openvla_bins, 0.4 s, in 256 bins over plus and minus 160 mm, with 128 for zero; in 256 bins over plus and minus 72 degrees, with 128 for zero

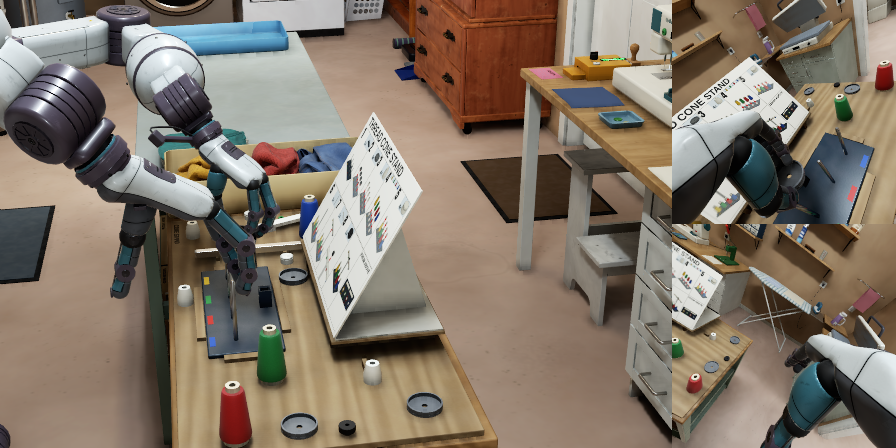R -184 66 1243, 2 91 41, 99 -8 13, 119, tips 21 -14 152, 30 130 154, 6 130 155. L -173 6 1920, 3 92 39, -93 -12 36, 38, tips 21 -21 153, 33 -73 153, 9 -86 156. Base. Camera 971, -2 -91 -41

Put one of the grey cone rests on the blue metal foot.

128 128 128 128 128 128 255 128 128 128 128 128 128 128 128 128 119 124 134 127 101 116 51 128 128 128 128 128 128 128 128 128 128 128 128
